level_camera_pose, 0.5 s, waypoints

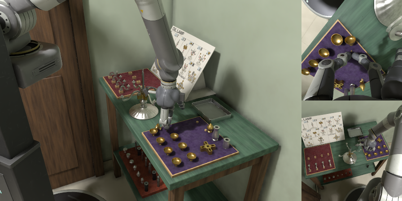R 65 659 920, 0 100 0, 35 0 94, 0, tips 0 -13 176, 30 124 157, 0 11 178, -30 124 157. Base. Camera 712, 0 51 86, 100 1 0
R516665480500600500535500594000t500500500i500500500m500500500r500500500 B500500500

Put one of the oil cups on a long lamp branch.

R518658477500600500535500594000t500511495i500491507m500484493r500491507 B501500500
